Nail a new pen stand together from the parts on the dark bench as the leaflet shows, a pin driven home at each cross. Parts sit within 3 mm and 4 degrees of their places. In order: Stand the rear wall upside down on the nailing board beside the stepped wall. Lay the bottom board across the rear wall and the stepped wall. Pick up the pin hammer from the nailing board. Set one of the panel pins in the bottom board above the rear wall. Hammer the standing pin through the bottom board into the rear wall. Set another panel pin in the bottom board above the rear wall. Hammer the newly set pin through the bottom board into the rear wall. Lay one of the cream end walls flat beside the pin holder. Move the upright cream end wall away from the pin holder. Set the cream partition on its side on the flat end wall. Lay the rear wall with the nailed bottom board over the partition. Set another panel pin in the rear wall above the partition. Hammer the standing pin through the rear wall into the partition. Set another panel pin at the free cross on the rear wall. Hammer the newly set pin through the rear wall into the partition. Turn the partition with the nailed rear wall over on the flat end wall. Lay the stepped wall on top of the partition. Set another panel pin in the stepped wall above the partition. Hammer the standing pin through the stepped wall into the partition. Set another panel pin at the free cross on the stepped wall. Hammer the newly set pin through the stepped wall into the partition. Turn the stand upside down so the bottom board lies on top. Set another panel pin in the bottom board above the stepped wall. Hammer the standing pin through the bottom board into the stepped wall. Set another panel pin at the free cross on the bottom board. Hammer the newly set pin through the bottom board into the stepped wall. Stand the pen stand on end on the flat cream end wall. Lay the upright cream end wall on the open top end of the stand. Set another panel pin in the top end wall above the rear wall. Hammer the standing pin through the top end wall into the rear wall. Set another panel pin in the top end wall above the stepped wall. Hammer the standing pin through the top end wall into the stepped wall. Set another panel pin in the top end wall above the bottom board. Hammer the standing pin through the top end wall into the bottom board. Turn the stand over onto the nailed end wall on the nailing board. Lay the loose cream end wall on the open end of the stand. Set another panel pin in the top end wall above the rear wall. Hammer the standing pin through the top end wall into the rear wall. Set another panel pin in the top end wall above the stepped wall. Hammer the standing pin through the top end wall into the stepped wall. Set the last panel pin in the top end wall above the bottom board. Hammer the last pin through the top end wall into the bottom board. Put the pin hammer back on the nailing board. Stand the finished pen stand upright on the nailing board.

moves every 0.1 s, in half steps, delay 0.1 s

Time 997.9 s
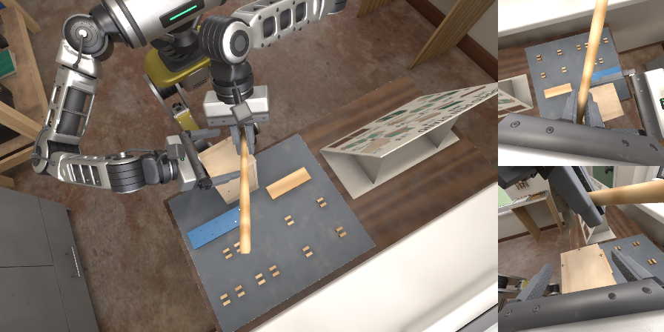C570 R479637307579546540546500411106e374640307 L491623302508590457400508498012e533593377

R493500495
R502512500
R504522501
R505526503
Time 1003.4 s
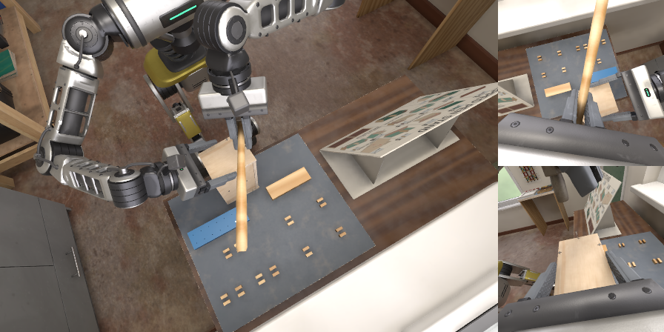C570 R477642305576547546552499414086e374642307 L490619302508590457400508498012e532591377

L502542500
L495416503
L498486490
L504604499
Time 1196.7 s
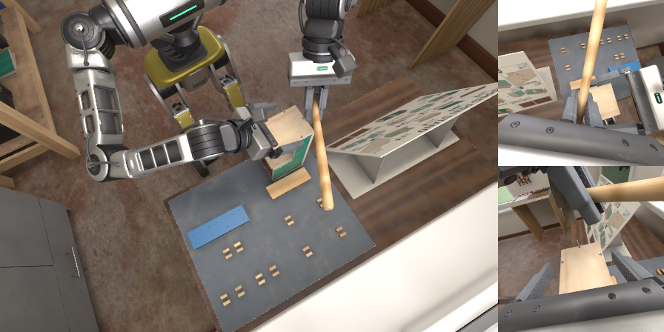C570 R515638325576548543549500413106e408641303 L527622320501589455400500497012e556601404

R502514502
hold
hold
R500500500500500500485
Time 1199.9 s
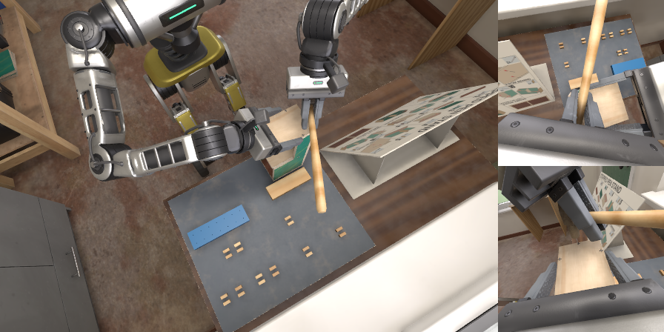C570 R517641326577548543549500413086e408643304 L526632321500590457400499498012e558606405

L502600502
L505534503
L496410503
L494394493
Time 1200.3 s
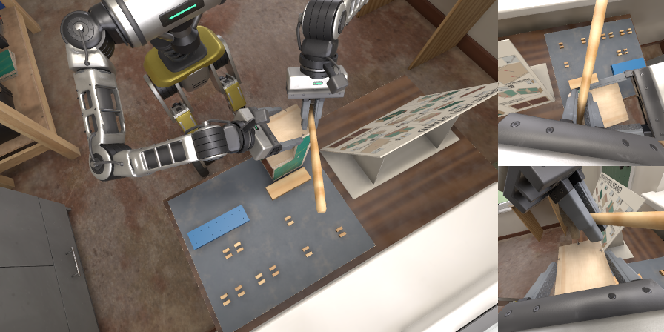C570 R517641327577548542549499413086e408643304 L526633321500590457400499498012e558606405

L495444503
hold
hold
hold
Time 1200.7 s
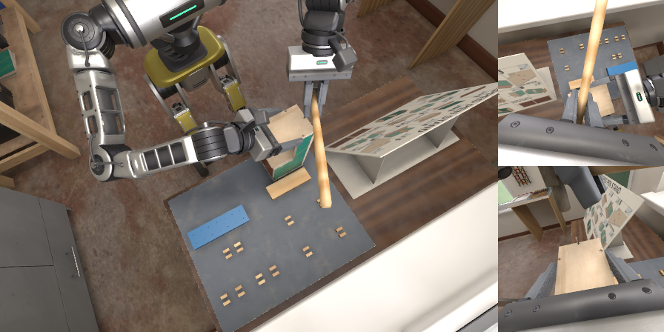C570 R516641326577547543549500413086e408643304 L526619320500590455400500498012e556600403

L498494502
L500492502500498500500
hold
L500514500
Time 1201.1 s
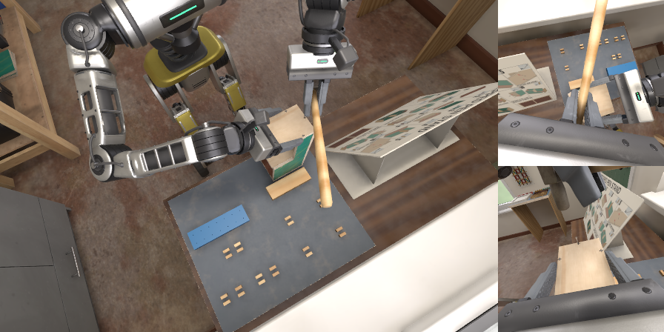C570 R516641326577547543549500413086e408643304 L526618321501590455400500498012e556600403

L505600497e517546521
L510662498e520572527
L504542501
L495418505
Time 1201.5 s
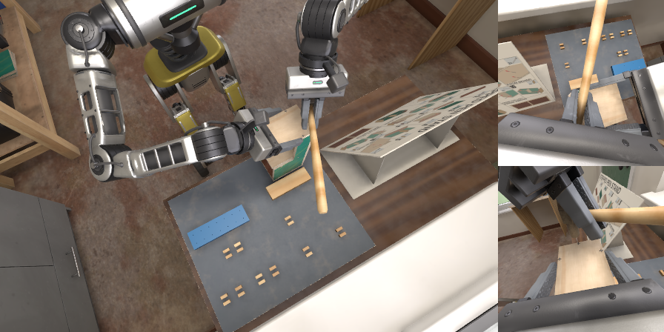C570 R516641326577547543548500413086e408643304 L526633320501589454400500497012e558607406

L500488492
L502606500
L504538501500500500500
L496418503
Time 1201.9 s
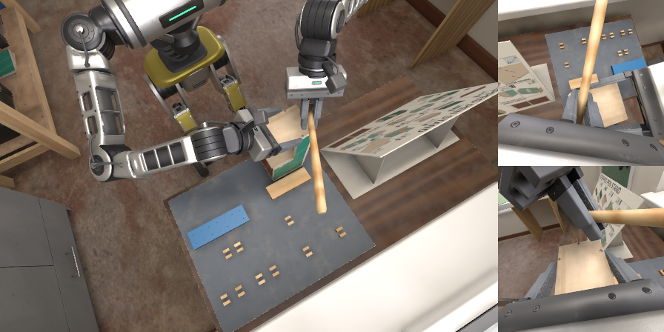C570 R516641326577547543548500412086e408643304 L526634320501589454400500497012e558607406

L500488492
L502604500
L504536501e506512509
L496398503e487440484
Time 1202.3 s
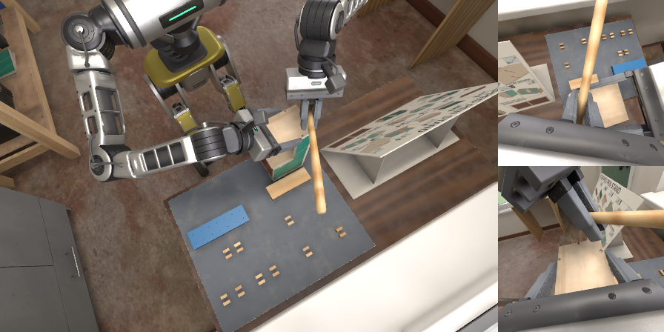C570 R516641326577548543548500412086e408643304 L526635320501589454400500497012e558608406

L493380495
L493442504
hold
hold
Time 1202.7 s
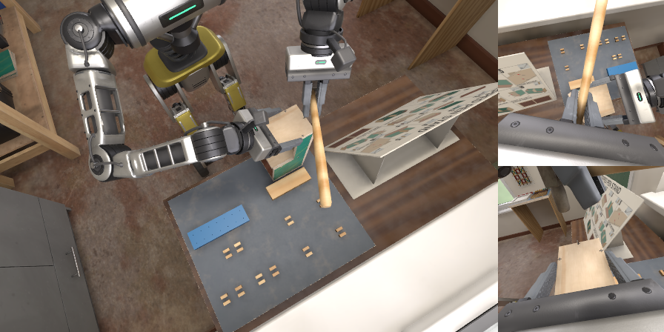C570 R516641326577547543549500413086e408643304 L525619321501589455400500498012e556599403

L500498500
hold
L500502500
L500506500
hold
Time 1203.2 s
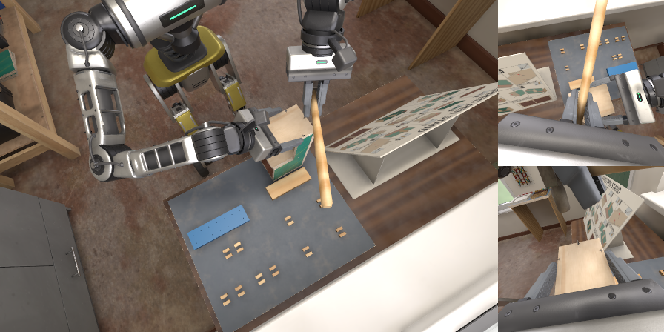C570 R516641326577547543549500413086e408643304 L525619321501589455400500497012e556599403

L502526500
L507614496
L508660498
L502524502
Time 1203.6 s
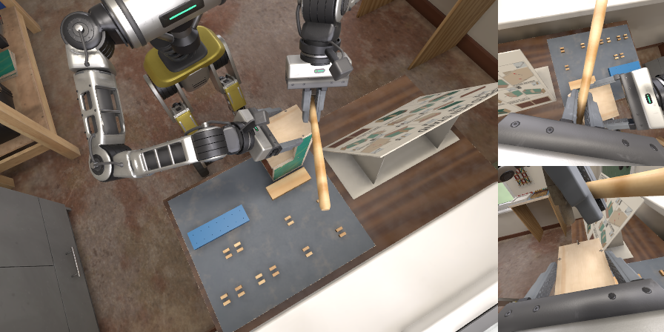C570 R516641326577547543549500413086e408643304 L526630320501589455400500497012e557605405

L495414503
L501498494
L504608499
L504520501e504504507
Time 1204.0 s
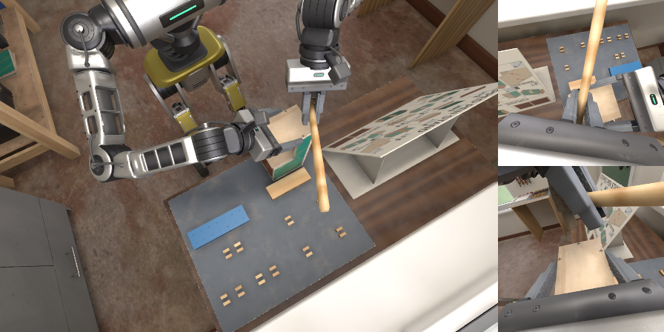C570 R516641326577547543549500413086e408643304 L526630320501589455400500498012e558606405

L496386503e487436484
L493382497e487442486
L495448503
hold
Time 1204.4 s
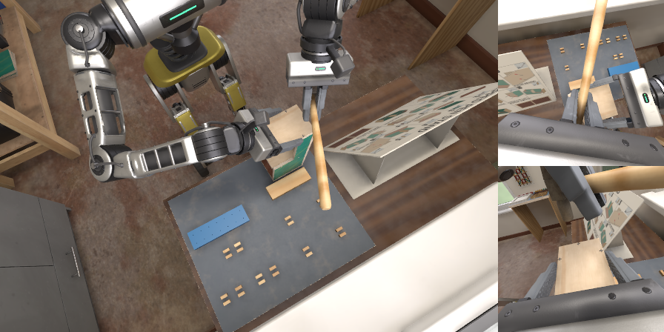C570 R516641326577547543549500413086e408643304 L525621321501589455400500497012e556601404

hold
hold
L500526498
L499554494
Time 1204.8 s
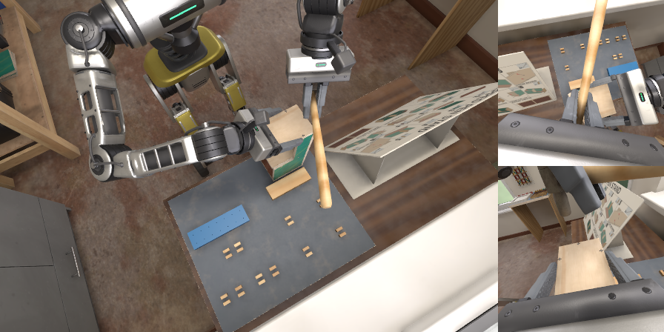C570 R516641326577547543549500413086e408643304 L526621321501589455400500497012e556600404

L499572494
L499570496
L500552498
L502532498
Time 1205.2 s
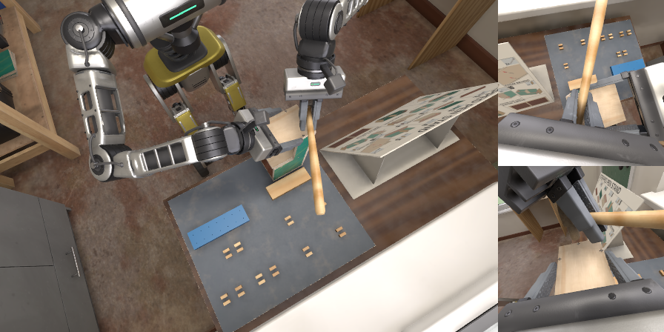C570 R516641326577547543549500413086e408643304 L525634319501589455400500497012e557607405

L500514500
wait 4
R502500500500500500500
hold
hold
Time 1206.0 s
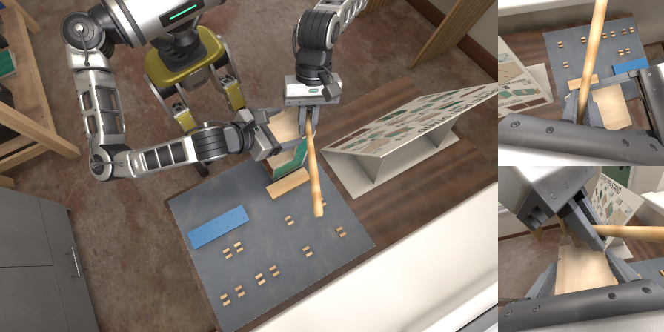C570 R516641326577548543549500413086e408643304 L525637319501589455400500497012e558608405

hold
R500500500500500500514 L500490498
L500472498
L500458500
R500500500 L500460502
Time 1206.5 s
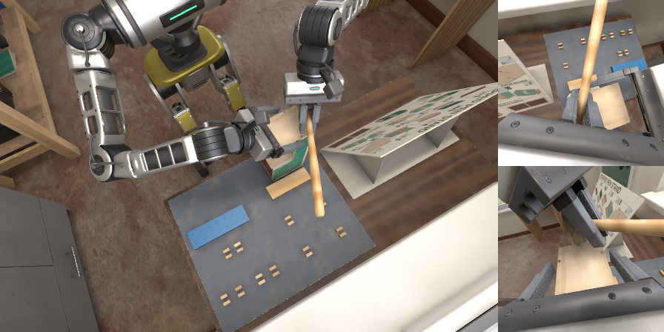C570 R516641326577548543549500413100e408643304 L525634319501589455400500497012e557607404

L500476500
R497500496
R480494490500500502500 L500498500
R459490480
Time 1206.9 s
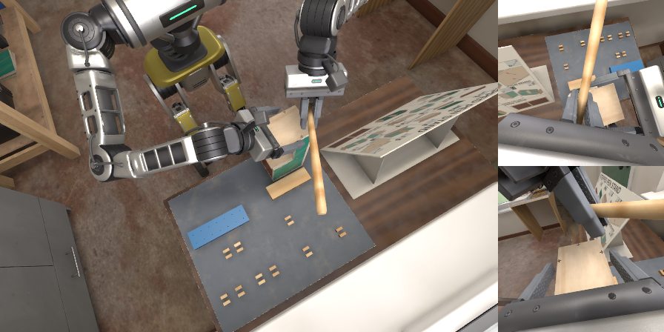C570 R516641325577548543549500413100e408643304 L525630319501589455400500497012e557605404

R438490468500500502500
R425500460502500500460
R429520459503498485460
R442542465509494472460
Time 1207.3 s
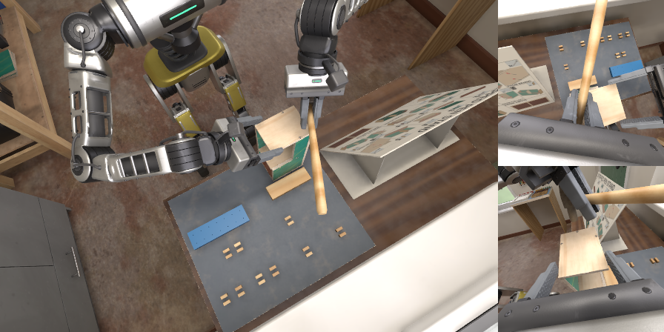C570 R503639318577546543549500413086e397642303 L525630319501589455400500498012e557605404

R469568476510492459490
R496594489513492453490
R518612500513492453490
R528612509509492462490
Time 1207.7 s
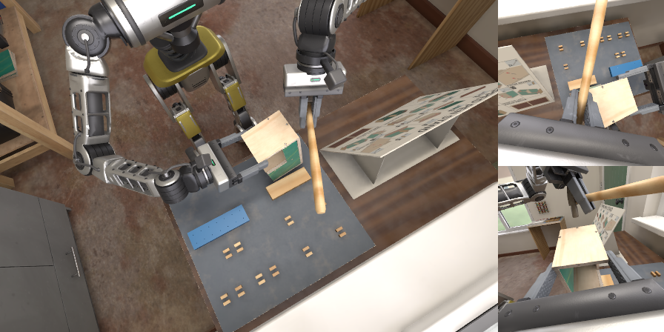C570 R496647314586512550551492414086e386657313 L525629320501589455400500498012e557605404

R535582511503496477460
R525532513500498490460
R512512510498500498488
hold
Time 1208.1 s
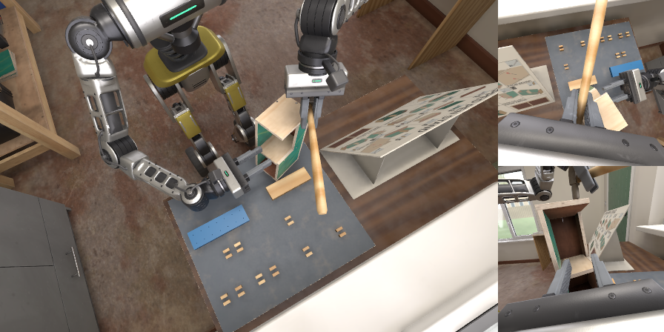C570 R502662316585498553552487416036e393669324 L525630319501589455400500497012e557605404

hold
R500500500500500500500
hold
hold
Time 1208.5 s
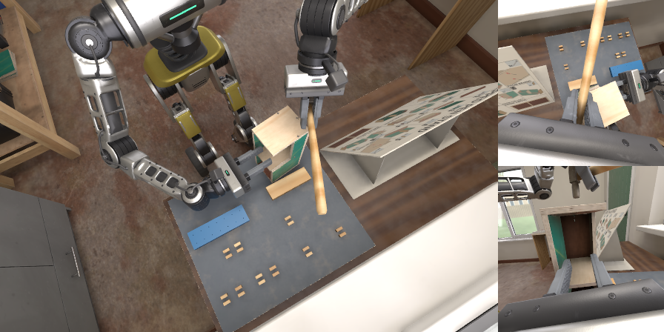C570 R502663316585498552552486416035e393669324 L525630319501589455400500497012e557605404

hold
hold
hold
R482494491500500500477 L494500483506492507500
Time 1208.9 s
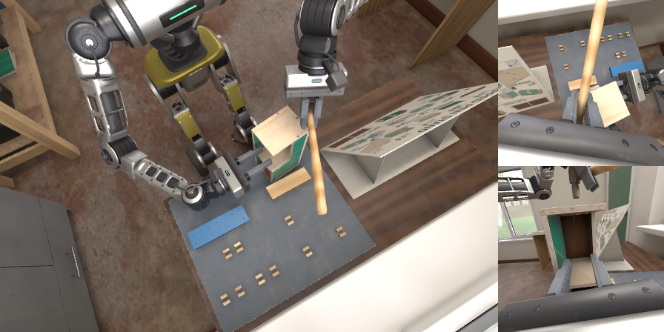C570 R502663316585498552552486416035e394669324 L525630319501589455400500497012e557605404

R462486481 L489502467509486514500
R448468476500504508500 L486504460511484514500
R447446482499510516500 L489504466509486513500
R463422497497516523500 L494502481506492507500
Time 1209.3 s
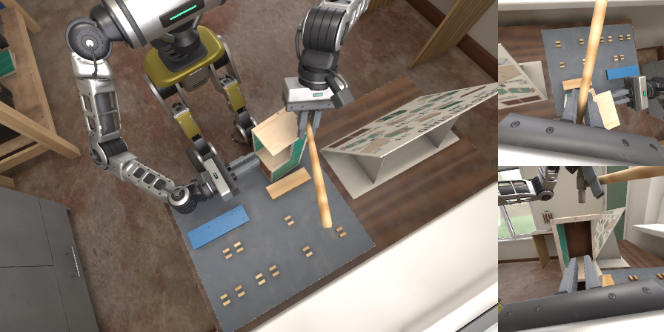C570 R494658312586502550550488414012e387667322 L523631313497592461401492488012e554604397

R480412512496520529500
R501414526495522536500
R520422539495522538500
R541438549497522535500 L500498500
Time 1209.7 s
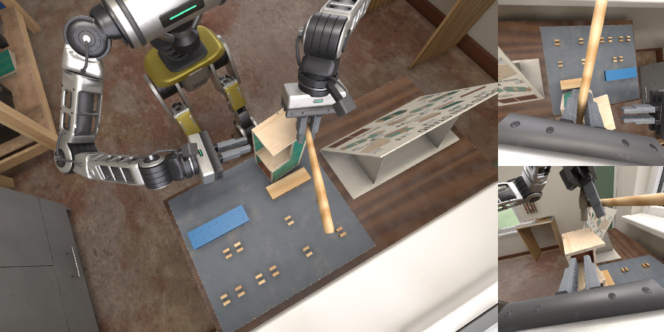C570 R491640316590524537539495408012e376653313 L523631311496593463402490485012e552604394

R556456554498522531500
R568480545500516520500
R574502532500508510500
R563512520
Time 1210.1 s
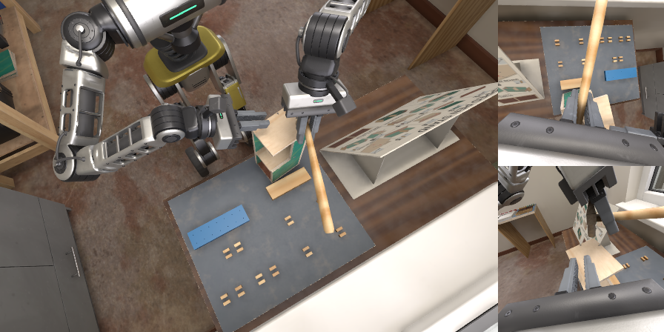C570 R504632326588541525528500404012e389639303 L523631311496593463402490485012e552604394

R546512513
R522506506
R507502503
hold
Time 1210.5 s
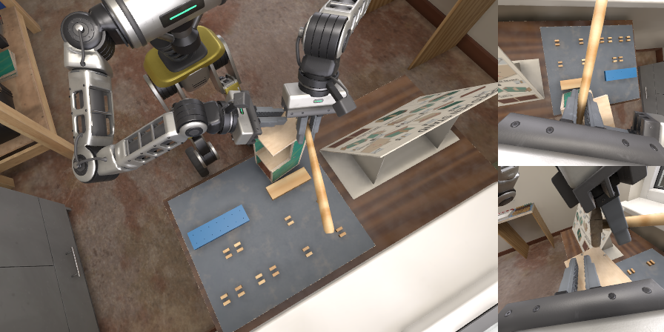C570 R512634329587542525527500404012e400640303 L523631311496593463402490486012e552604394

hold
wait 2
L502518500
R502502500 L502538502
R515504501 L502540502
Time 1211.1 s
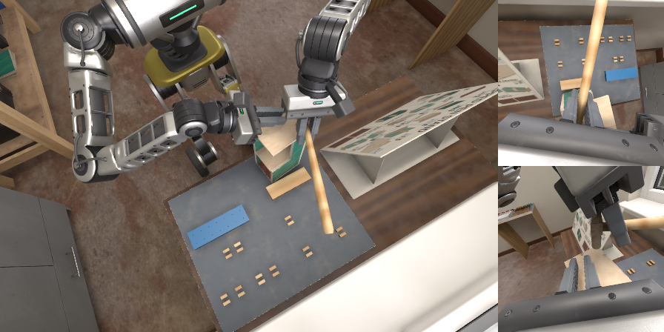C570 R512634329587542525527500404012e400641303 L523633311496593463402490485012e552605394

R528506507 L500528500
R535508509 L500520500
R535510511 L500518500
R528512509 L502524500
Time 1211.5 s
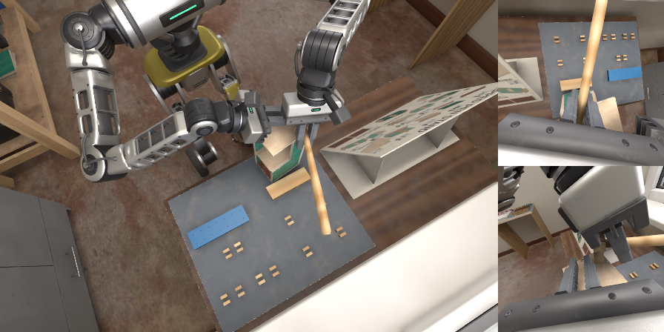C570 R518636330587542525527500404012e404641303 L523638311496593462402490486012e553608395

R521512504 L502530498
R512512500
R506510499
R502506498
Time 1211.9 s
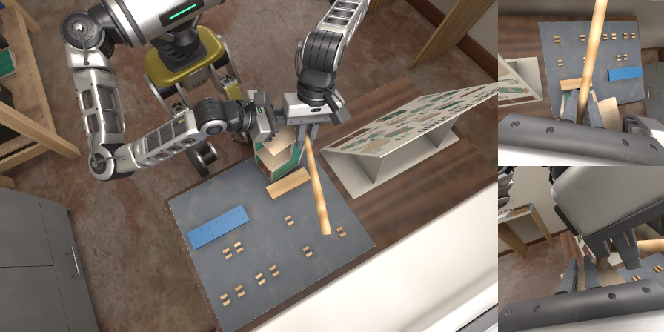C570 R522638331587542525527500404012e409642304 L523638311496593463402490486012e553608395

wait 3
R504504497
R506506499
hold
hold
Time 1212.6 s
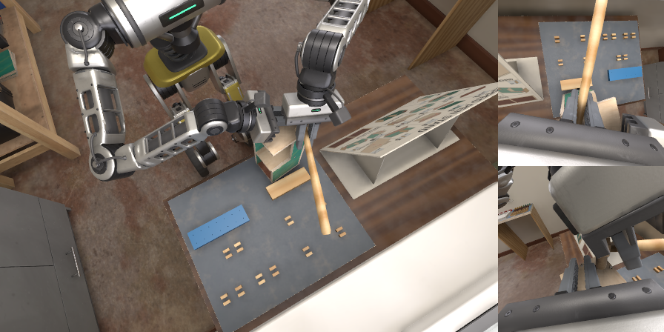C570 R522638331588542525527500404012e409643304 L523638311496593463402490486012e553608395

R502506498500500502488
hold
hold
hold
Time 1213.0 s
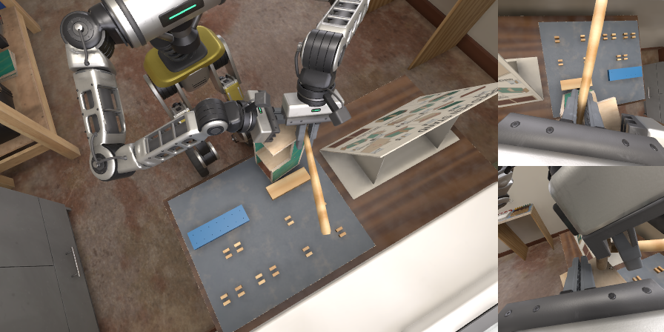C570 R522638331588542525527500404002e409643304 L523638311496593463402490486012e553608395

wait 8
L502534498
L502538498
R502500498
R502496498
R501490496
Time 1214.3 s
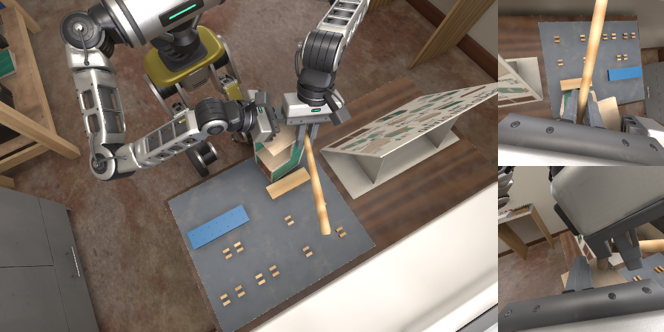C570 R522638332587542525527500404000e409643304 L523638311496593463402490486012e553608395

R501488496
R502494498
hold
hold
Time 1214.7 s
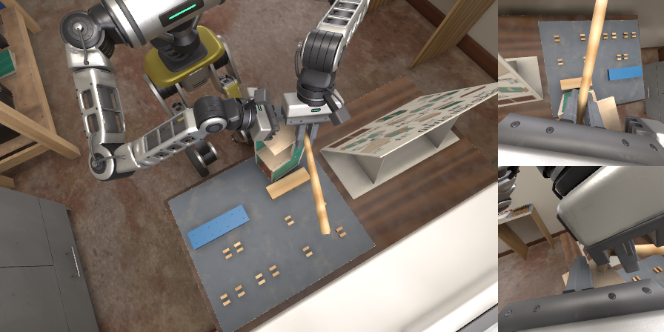C570 R522636331587542525527500404000e409642304 L523639311496593463402490486012e553608395

L502502498500500500500
hold
L501502496
hold
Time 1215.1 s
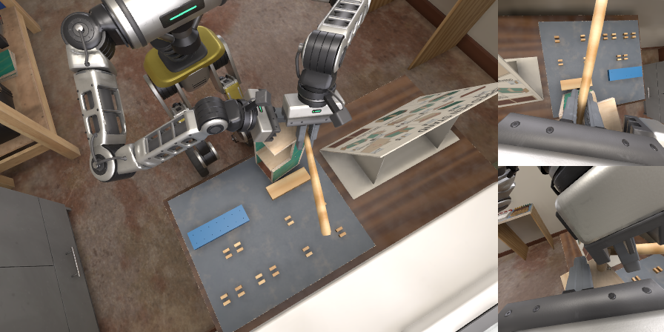C570 R522636331587542525527500404000e409642304 L523638311496593464402490485012e553608395

hold
R500502500500500500512 L502510500
R500502500 L502518500
L502526500
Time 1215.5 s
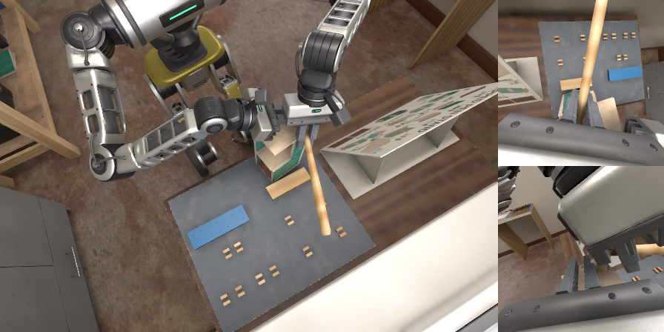C570 R522636331587542525527500404012e409642304 L523638311496593463402490486012e553608395

L504532499
R500508498 L504534499
R500512498
hold
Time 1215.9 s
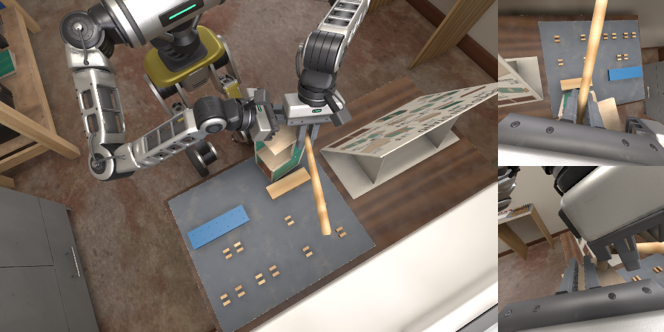C570 R521637331587542525527500404012e409642304 L524639311496593464402490485012e553608395

R502504498
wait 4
R505504497
hold
R504504497
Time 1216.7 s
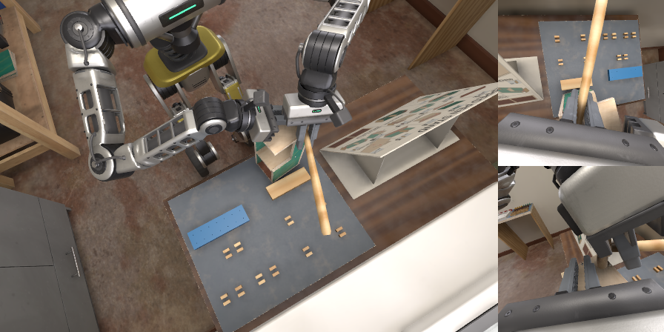C570 R521637331587542525527500404012e409642304 L523639311496593464402490485012e552608395

hold
hold
R506502501
R509504502
R508504500
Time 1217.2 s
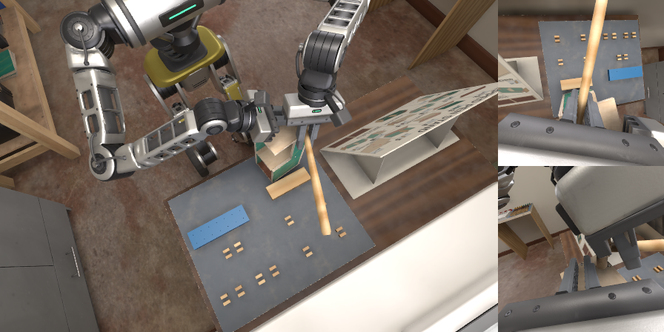C570 R522638331587542525527500404012e409642304 L523639311496593464402490485012e552608395

hold
R502506498
R502510498
hold
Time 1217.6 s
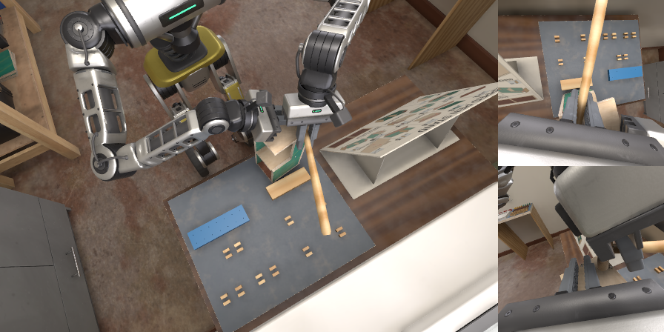C570 R523638332587542525527500404012e410643305 L524639311496593464402490485012e552608395

R504510497
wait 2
R502510498
hold
R502510498501500504488
hold
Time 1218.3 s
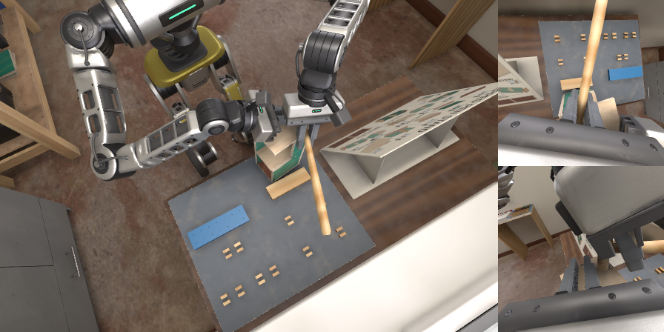C570 R523638332588541525527500404012e409643305 L523639311496593464402490485012e553608395

hold
hold
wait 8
R504504497
R504500497
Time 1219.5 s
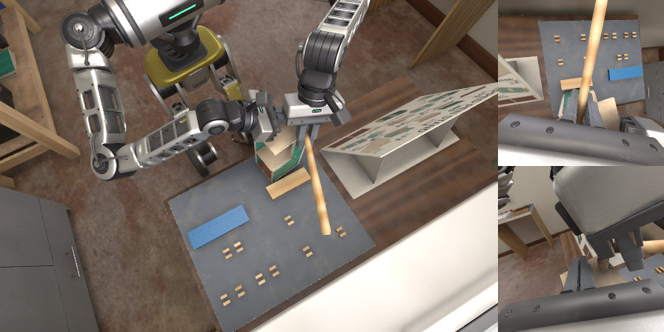C570 R523638332588541525527500404002e409643305 L523639311496593464402490485012e553608395

hold
hold
R502500498
hold
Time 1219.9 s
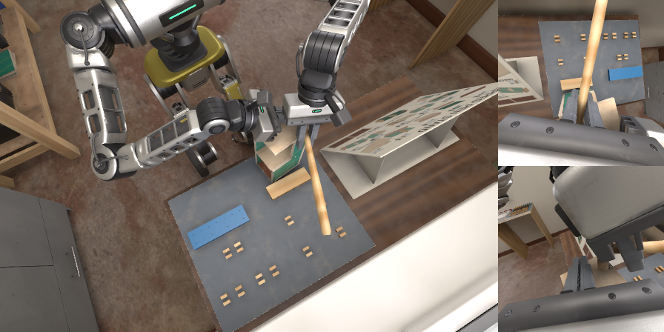C570 R523638332587543525527500404002e410643304 L524639311496593464402490485012e553608395

R502500502500500500512
hold
R502500498
hold
